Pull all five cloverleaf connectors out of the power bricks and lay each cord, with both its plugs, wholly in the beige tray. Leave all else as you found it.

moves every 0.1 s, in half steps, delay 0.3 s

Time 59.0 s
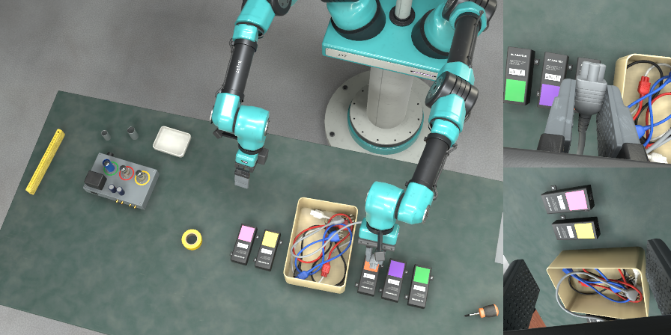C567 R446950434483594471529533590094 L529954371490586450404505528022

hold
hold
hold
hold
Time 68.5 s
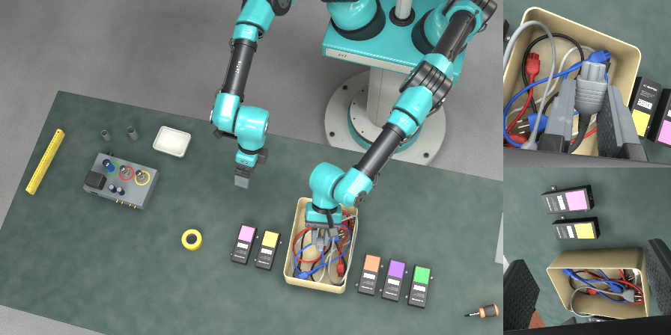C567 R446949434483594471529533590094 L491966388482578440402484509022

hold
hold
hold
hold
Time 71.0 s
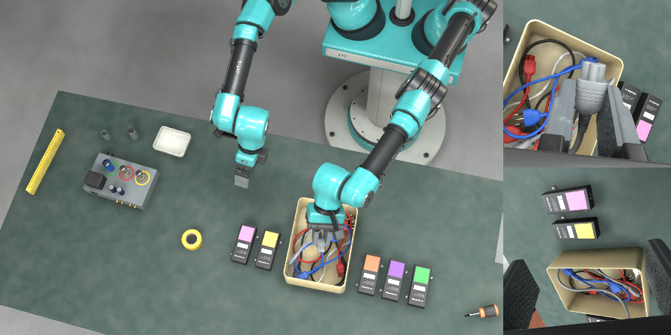C567 R446950434483594471529533590094 L493960384482581444402481503022

L516576499498524472500
L515574507502524472500
L515568513504524474500
L517568515504524474500
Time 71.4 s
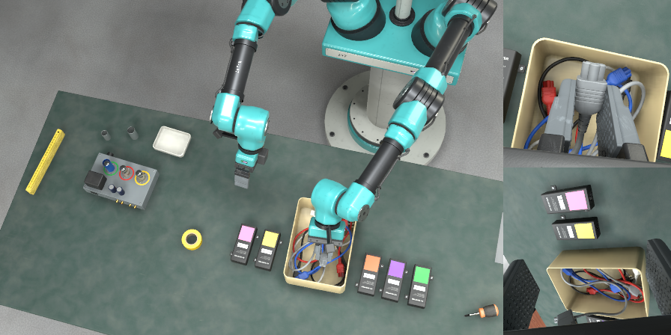C567 R446949434483594471529533590094 L495978379489579440402502521022

L515566517506522476500
L511562517506518480500
L505538510505510488500
L502510504502504496500
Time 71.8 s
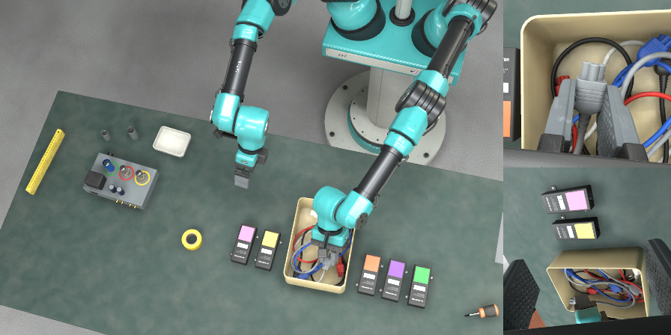C567 R446950434483594471529533590094 L499994381494582443410521539022

hold
hold
hold
hold
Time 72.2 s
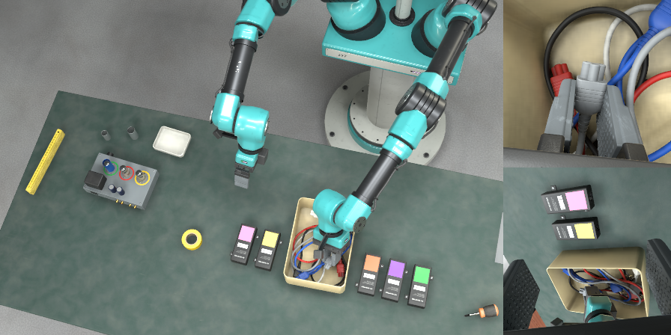C567 R446950434483594471529533590094 L500999384497584446417528548022

hold
hold
hold
L500500500500500500526
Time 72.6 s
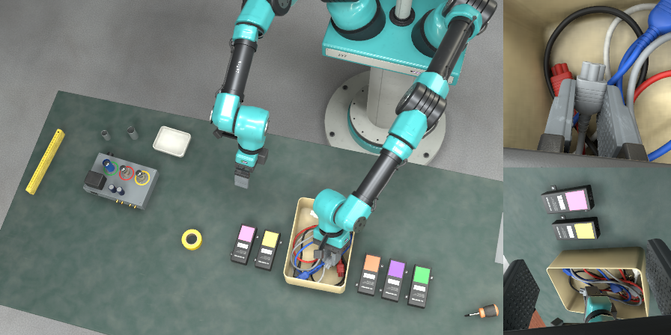C567 R446950434483594471529533590094 L500999384497584446417528548022

hold
hold
hold
hold
hold
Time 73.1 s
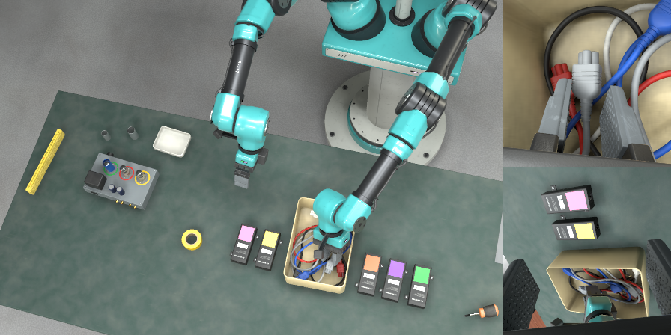C567 R446950434483594471529533590094 L500999384497584446417527548032

hold
hold
hold
L500464520
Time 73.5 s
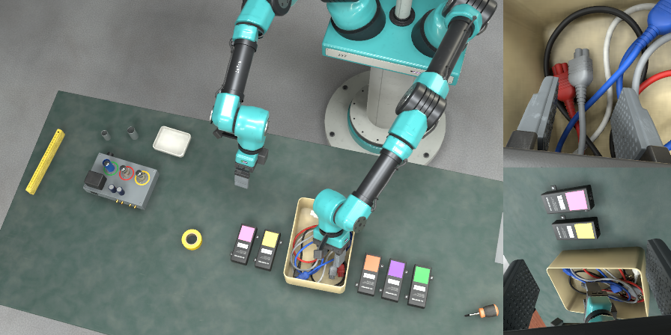C567 R446950434483594471529533590094 L500999384497584446417527548048

L503428542
L506408547
L511416539502498502540
L516422523505492508540
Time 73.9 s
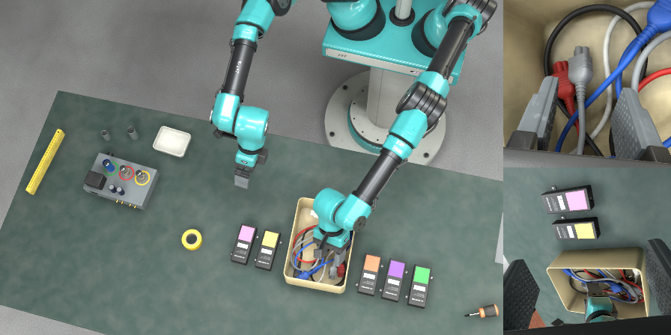C567 R446950434483594471529533590094 L500999386497584446417527548048

L519434510509486515540
L522440496511480519532
L527442488512478521500
L529444482512478523500
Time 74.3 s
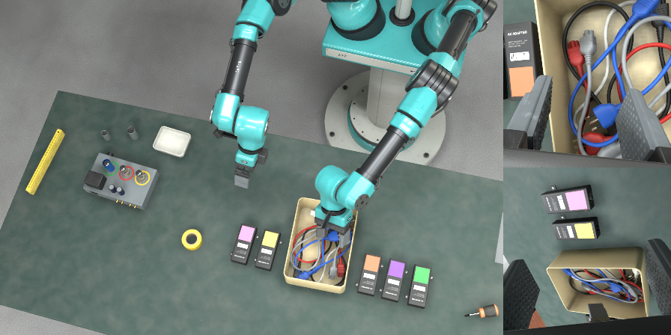C567 R446949434483594471529533590094 L502981394496585447414524546062

L530442480512478523500
L530444480512480521500
L530442480510480521500
L530442478510478523500
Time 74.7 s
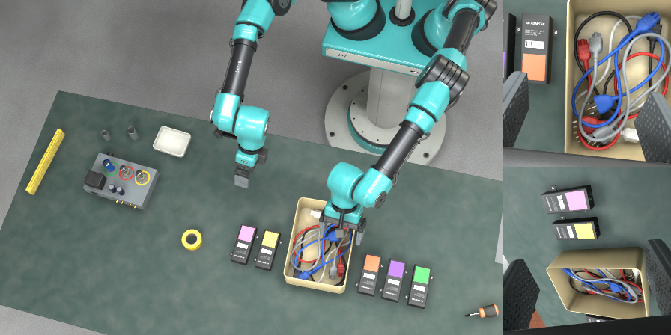C567 R446949434483594471529533590094 L508967392490588453406507532094

L527446482510480521500
L517468489507488513500
L506490496
hold
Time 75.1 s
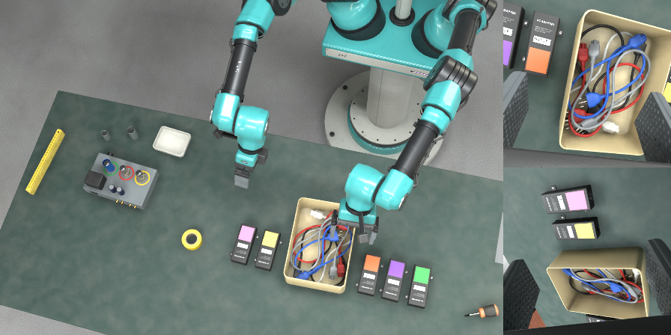C567 R446950434483594471529533590094 L515954387482589459402488516094

L500500500500500500500
hold
hold
hold
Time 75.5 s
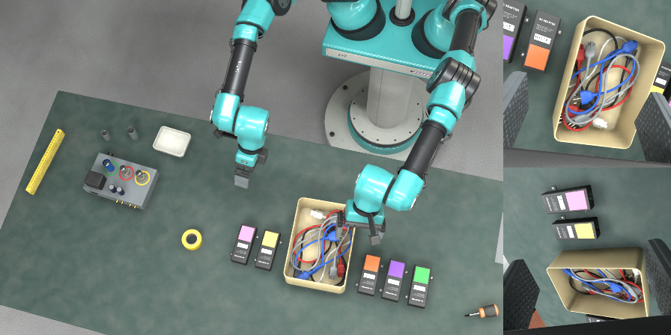C567 R446949434483594471529533590094 L517950386479590461402482511094

hold
hold
hold
hold
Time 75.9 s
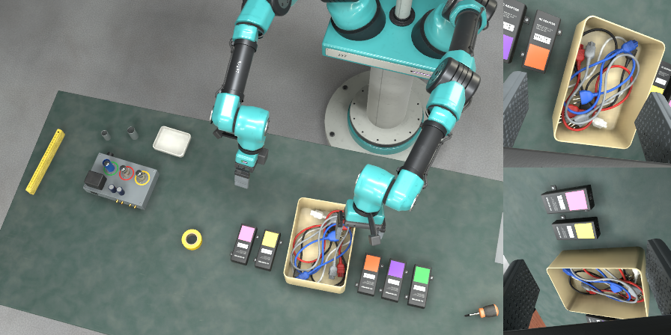C567 R446950434483594471529533590094 L517950386479590461402482511094

hold
hold
hold
hold
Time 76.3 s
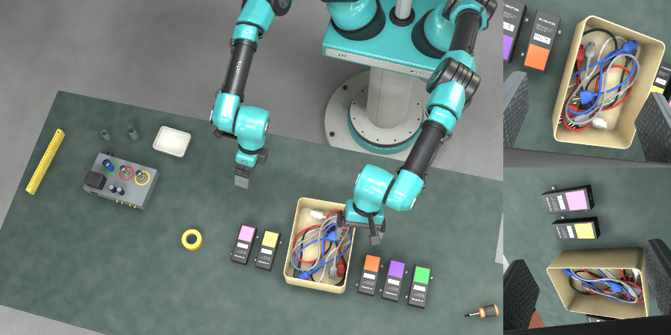C567 R446950434483594471529533590094 L517950386479590461402482511094

done
